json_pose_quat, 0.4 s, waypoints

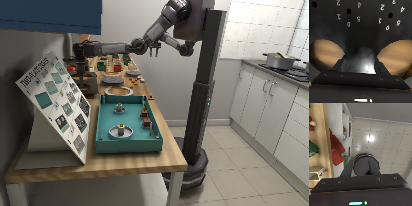R 466 -279 100, 0 0 -100, -62 -78 0, 46. L 515 544 28, -1 -1 -100, 71 -70 0, 81. Base. Camera -479 1482 496, 41 -82 -40, -87 -48 10
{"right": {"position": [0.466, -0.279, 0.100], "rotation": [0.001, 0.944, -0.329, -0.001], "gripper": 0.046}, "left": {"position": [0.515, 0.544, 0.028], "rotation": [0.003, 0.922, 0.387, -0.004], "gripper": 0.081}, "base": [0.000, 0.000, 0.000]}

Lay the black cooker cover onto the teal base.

{"right": {"position": [0.466, -0.279, 0.099], "rotation": [0.000, 0.944, -0.329, -0.002]}, "left": {"position": [0.515, 0.544, 0.106], "rotation": [-0.001, 0.922, 0.387, -0.001], "gripper": 0.069}}
